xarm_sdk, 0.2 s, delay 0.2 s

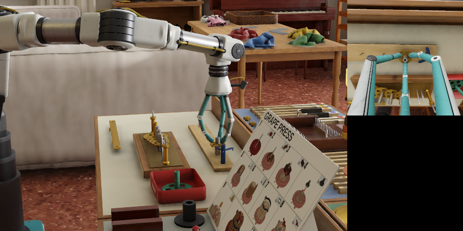R 693 -324 68, 0 0 -100, -60 -80 0, 25, tips 0 -19 199, 16 10 200, -17 10 200. Camera 84 -1964 616, 26 93 -26, 96 -28 -2
arm.set_servo_cartesian([693.0, -323.8, 68.4, 179.7, 0.1, -37.2])
arm.set_gripper_position(123)
arm.move_thumb(0.0, -18.9, 199.2)
arm.move_index(16.4, 9.6, 199.8)
arm.move_middle(-16.7, 9.7, 199.7)

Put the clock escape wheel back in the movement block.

arm.set_servo_cartesian([692.8, -323.9, 67.9, 179.7, 0.0, -37.2])
arm.set_gripper_position(60)
arm.move_thumb(0.0, -13.5, 199.2)
arm.move_index(9.7, 5.5, 199.8)
arm.move_middle(-10.0, 5.7, 199.7)
